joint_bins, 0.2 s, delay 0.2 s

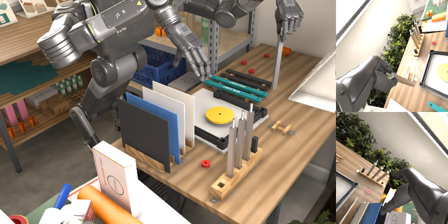R joints 96 42 -72 99 67 -90 53, 539 -183 1161, 0 0 -100, 100 0 0, 96, tips 15 -12 123, 21 106 124, 4 106 125, -13 107 122, -28 104 102. L joints 74 20 -19 67 51 -99 -21, 618 217 1142, 0 0 -100, -77 64 0, 3, tips 16 -34 124, 16 -58 125, 7 -45 63, -10 -43 56, -22 -42 51. Torso joints 335. Base. Camera 1125 -892 1629, -58 60 -56, 74 67 -5

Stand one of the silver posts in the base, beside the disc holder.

128 128 128 128 128 128 128 255 128 128 128 128 128 128 128 128 128 128 128 128 128 128 128 128 128 128 128 128 128 128 0 128 128 128 128 128 128 128 128 128 128 128 128 128 128 128 128 128 128 128
